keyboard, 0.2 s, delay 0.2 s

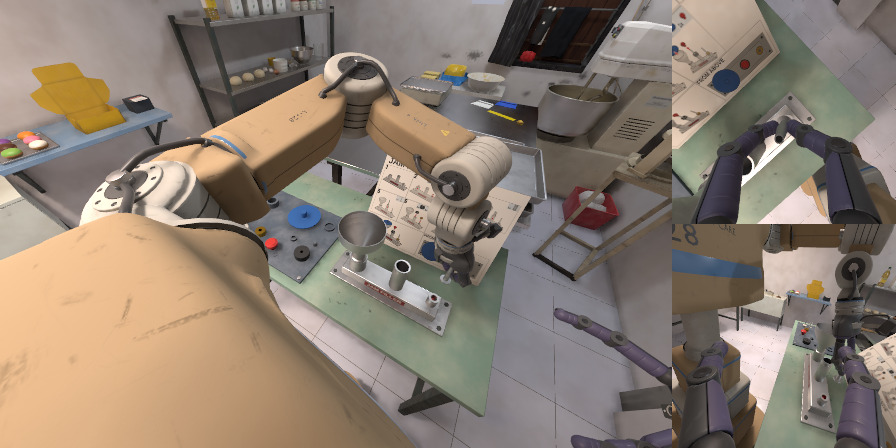R 308 342 58, -91 14 39, 36 -17 92, 126, tips 0 -74 146, 0 74 147. L 265 455 277, 35 93 13, 29 3 -96, 6, tips 0 10 146, 0 -13 146. Base. Head 54 47. Camera 1438, 0 73 69, 100 0 0

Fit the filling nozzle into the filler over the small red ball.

L> f19 s1 x6
